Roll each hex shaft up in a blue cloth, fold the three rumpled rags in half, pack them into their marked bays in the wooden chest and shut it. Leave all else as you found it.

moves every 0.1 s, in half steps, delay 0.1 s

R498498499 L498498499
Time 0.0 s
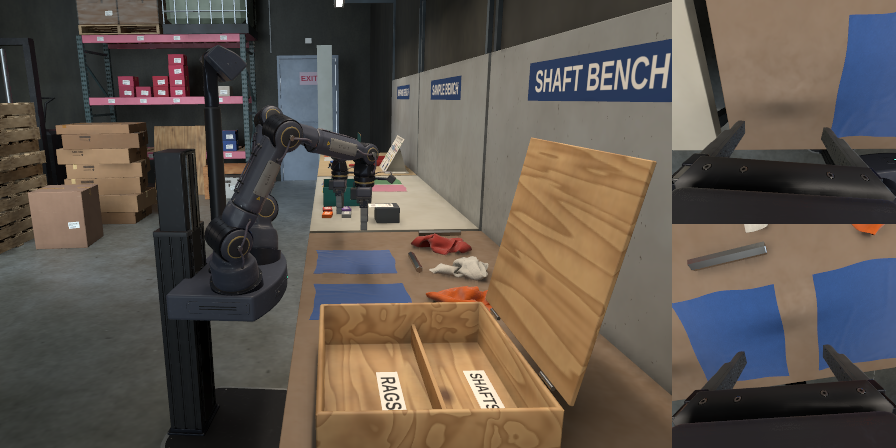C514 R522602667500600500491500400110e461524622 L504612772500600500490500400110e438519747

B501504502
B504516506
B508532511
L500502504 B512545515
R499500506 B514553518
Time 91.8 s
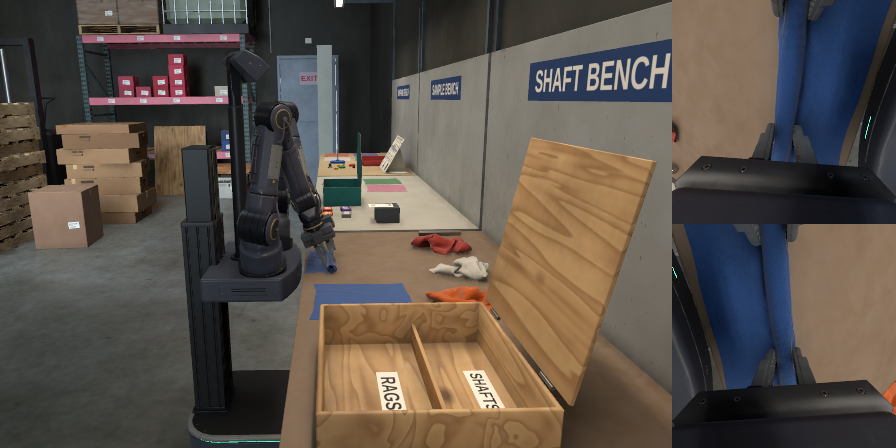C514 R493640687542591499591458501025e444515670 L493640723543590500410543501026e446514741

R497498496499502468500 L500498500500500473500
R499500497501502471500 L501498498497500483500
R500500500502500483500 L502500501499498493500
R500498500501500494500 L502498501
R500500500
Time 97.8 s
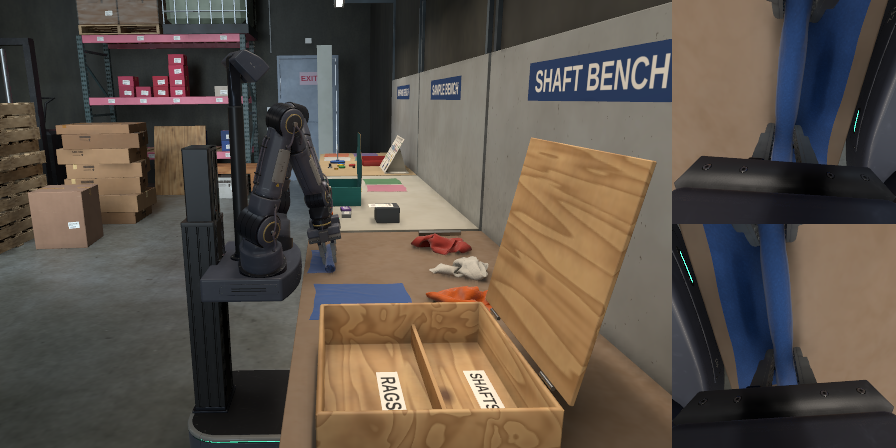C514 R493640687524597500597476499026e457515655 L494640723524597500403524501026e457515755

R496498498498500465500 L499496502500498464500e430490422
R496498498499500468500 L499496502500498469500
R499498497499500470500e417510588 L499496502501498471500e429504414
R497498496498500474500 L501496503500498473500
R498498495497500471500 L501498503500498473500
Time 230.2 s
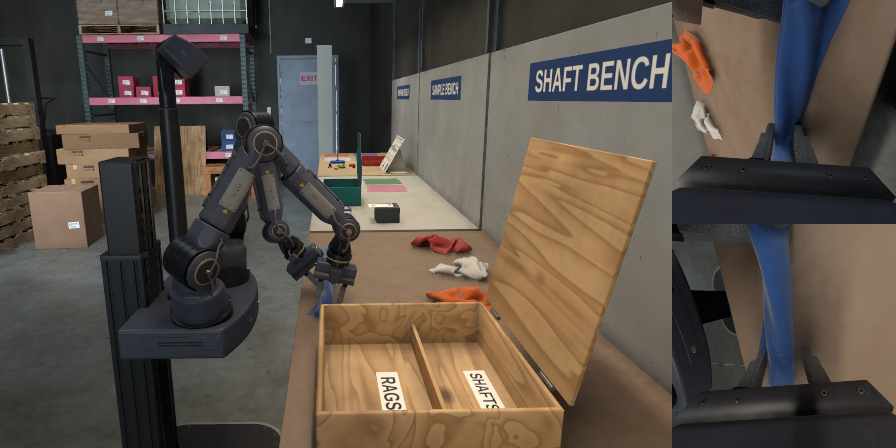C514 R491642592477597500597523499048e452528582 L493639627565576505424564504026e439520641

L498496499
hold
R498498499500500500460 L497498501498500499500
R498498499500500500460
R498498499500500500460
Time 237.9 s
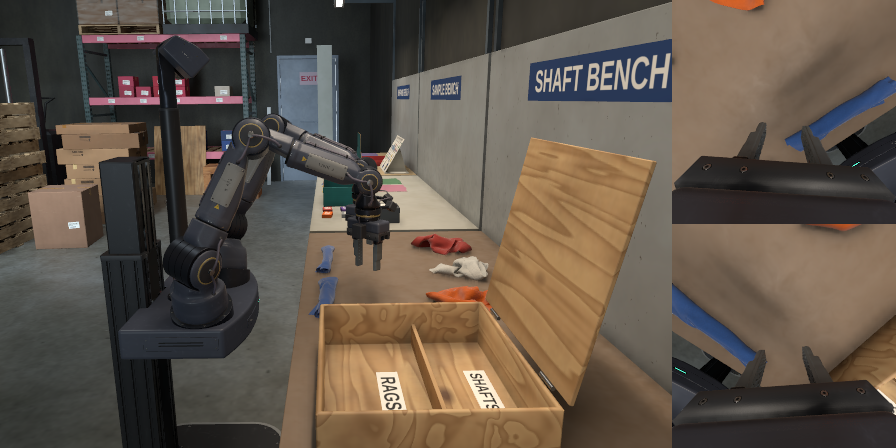C514 R519610583500600500571500429052e445525582 L519610636500600499429499430050e452525667

hold
R498498499
hold
hold
hold
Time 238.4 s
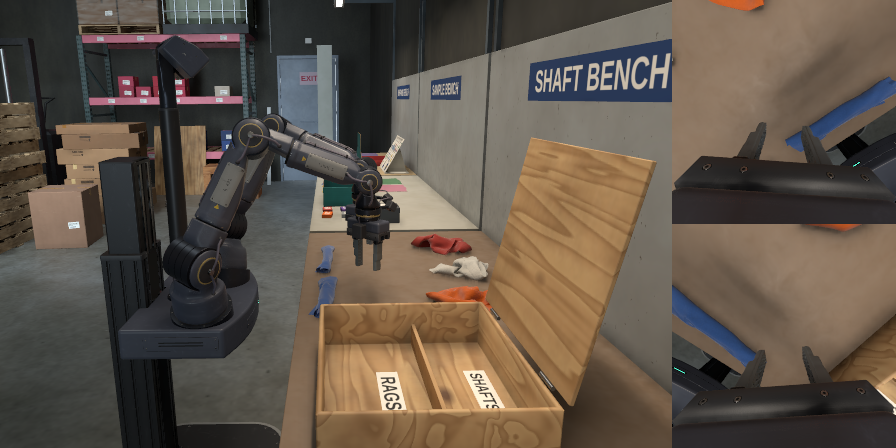C514 R519610583500600500571500429052e445525582 L519610635500600499429500430050e452525667

hold
hold
hold
hold
B502500500
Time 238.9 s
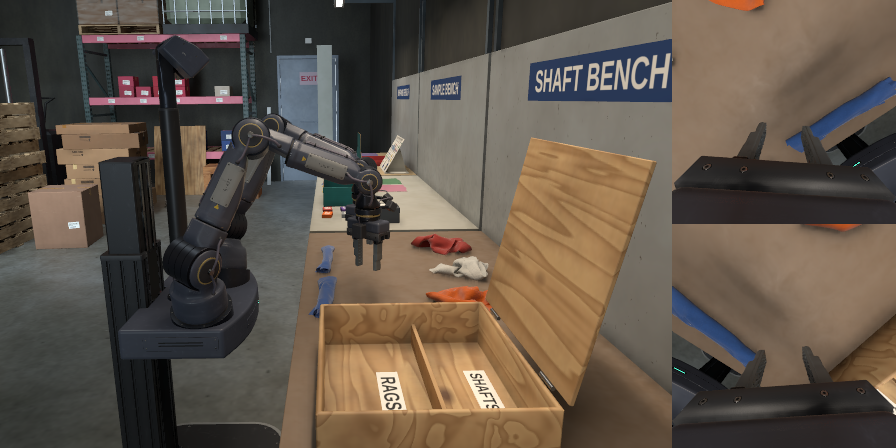C514 R519610583500600500571500429052e445525582 L519610635500600499429500430050e452525667

B510502500
B525504500
B540506500
B551508501
B551508501
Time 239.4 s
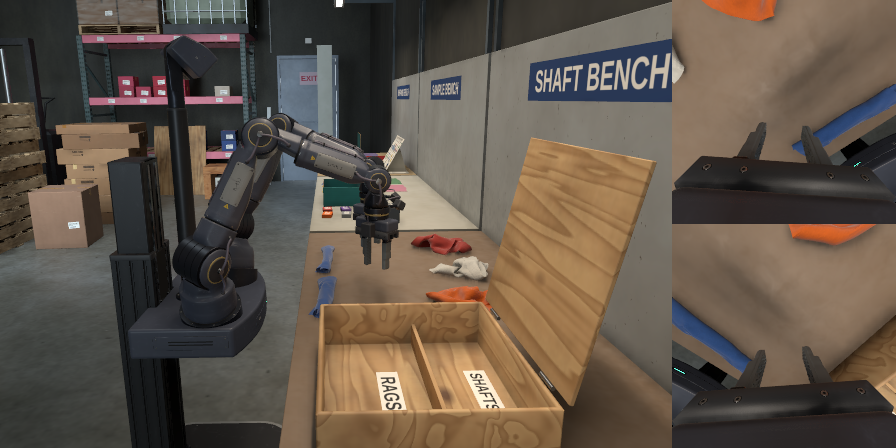C514 R531610585500600500571500429052e460525584 L531610637500600499429500430050e467525669

B546507500
B533505500
B516503500
hold
hold
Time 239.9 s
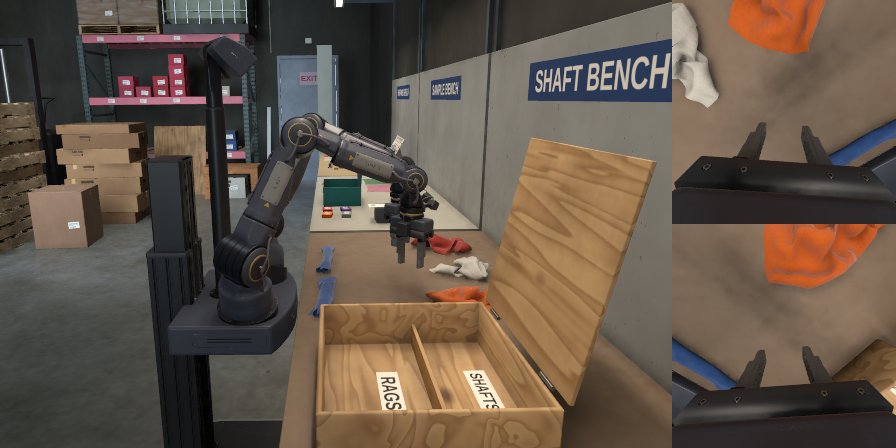C514 R548611588499600500571500429052e473524586 L548611640500600499429499430050e480524672

hold
hold
R500500500500502500500
hold
hold
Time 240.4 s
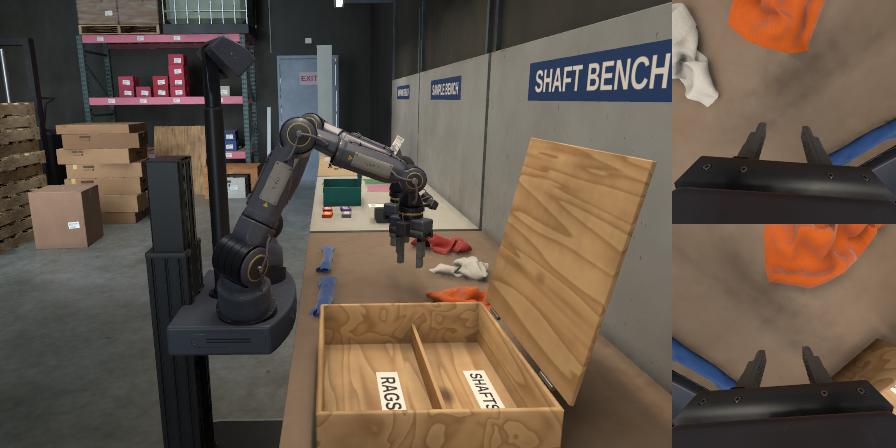C514 R548610588500600500570500429052e474524587 L548611640500600499429499430050e481525671

hold
R504500502 L513500500501514498500
R509500505500502500500 L530500499503528495500
R511500505 L537500499503536495500
R510500507500502500500 L537500499503536495500
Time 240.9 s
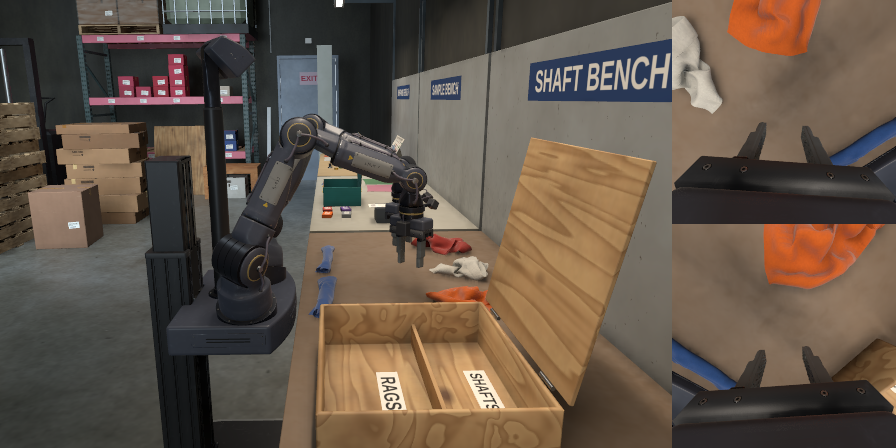C514 R549610588500600500570500428052e475525587 L552611640502600500421502439050e484526671

R510500507 L536500500503536495500
R512502508500502500500 L536502500504536493500
R512502508 L537502499504536493500
R510502507501502498500 L535502498503536495500
R510504507 L535502498503536495500
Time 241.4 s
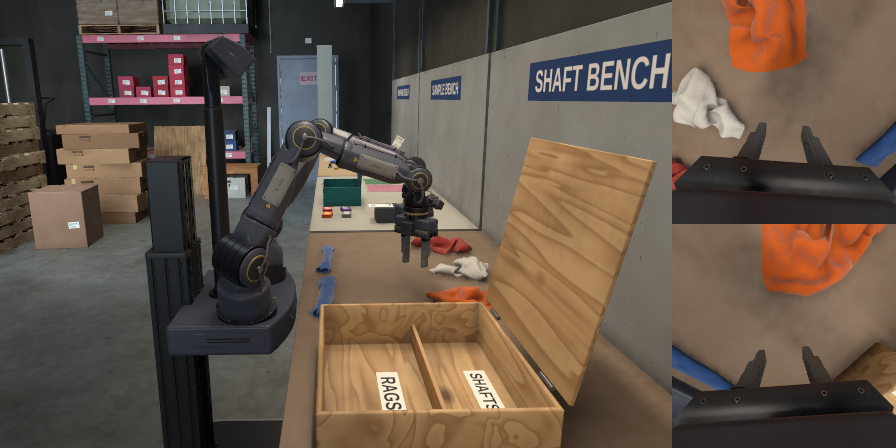C514 R552611591500600500569500427052e478527589 L562611640507600501405507468050e490531670

R512504506500502500500 L535502498502534492500
R512504506500502500500 L537504499502536492500
R512504508 L537504499503536495500
R512504508500502500500 L536504496503534495500
R512504508 L536504496504534493500
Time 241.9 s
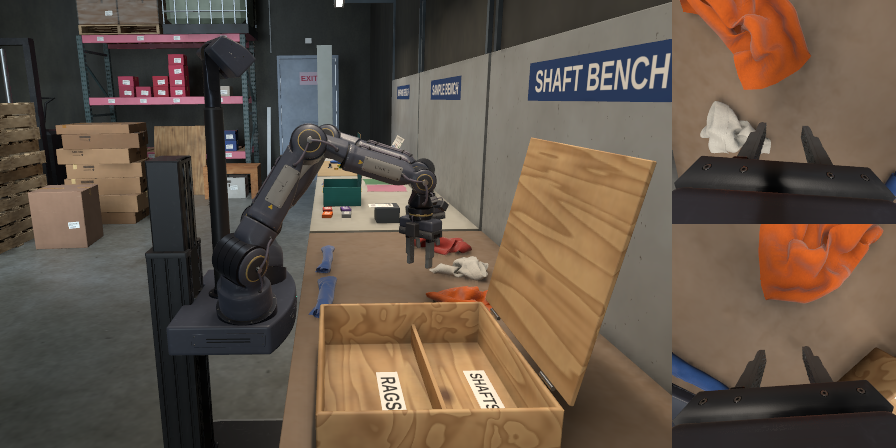C514 R556612593500600500568500426052e481530590 L571612639512599500401512500050e495535670

R512506508501504498500 L536504496505536494500
R512506508 L535504493507536495500
R512508506500502500500 L535508493507534495500
R514508507500502500500 L535510493507534495500
R513510509500504500500 L536510491507534495500
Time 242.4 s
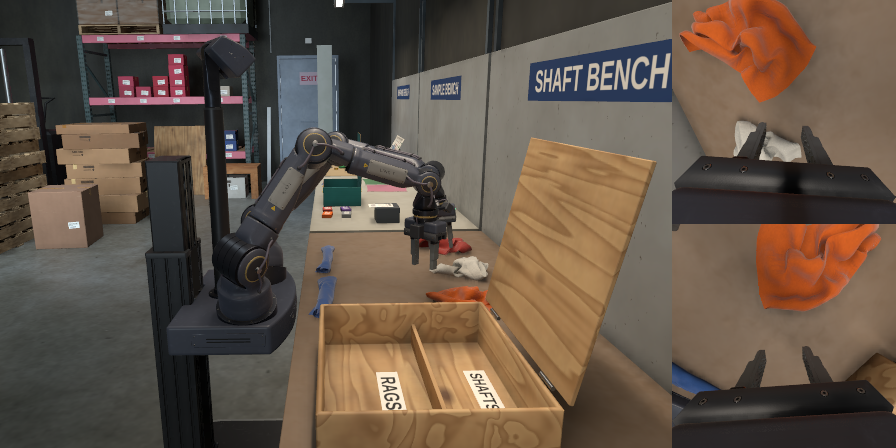C514 R559614595500600500566500425052e485533592 L581614638517599501406516532050e501541668

R512512511 L538512488508536493500
R512514508500504500500 L536512487508536493500
R513514509 L534512486507534495500
R513514509500504500500 L535514484505534494500
R513514509 L538516483505534494500
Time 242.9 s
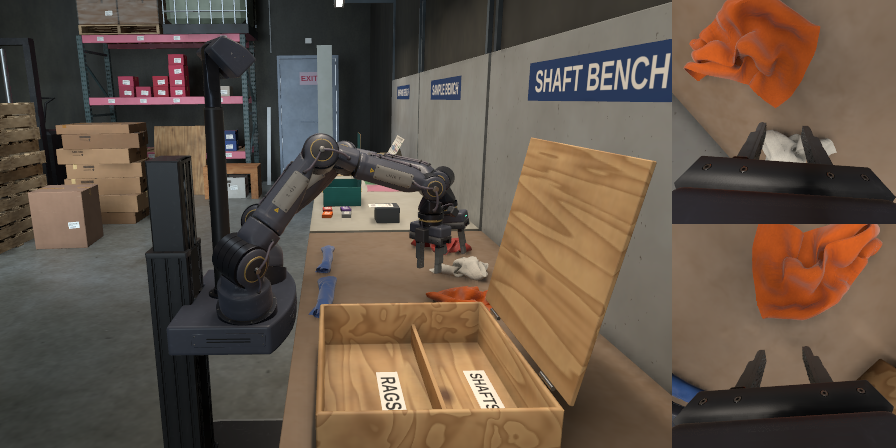C514 R563618597500600500563500423052e489537594 L591618635522598501422516560050e508549665

R513516509501502498500 L536514482507536495500
R513514509501502498500 L533514483507532495500
R508510506 L521508490505522496500
R501502503500502500500 L506502496
hold
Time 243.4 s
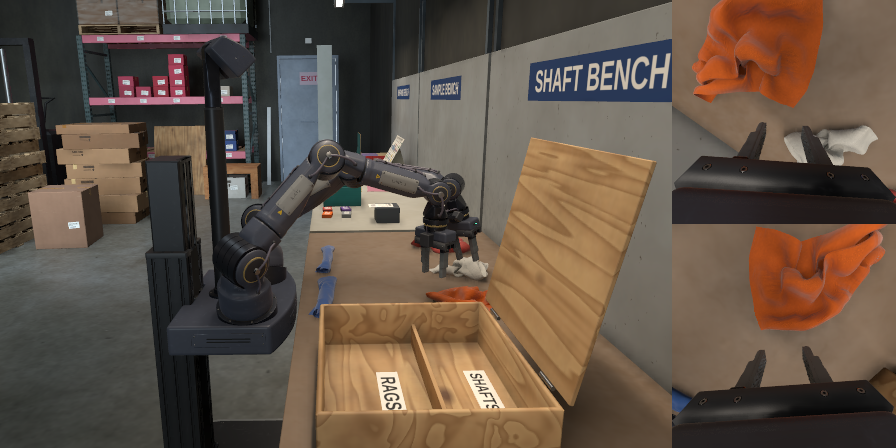C514 R567622599500600500562500421052e491540595 L599622632525597500441516579050e512556662

hold
hold
hold
R499498497
hold
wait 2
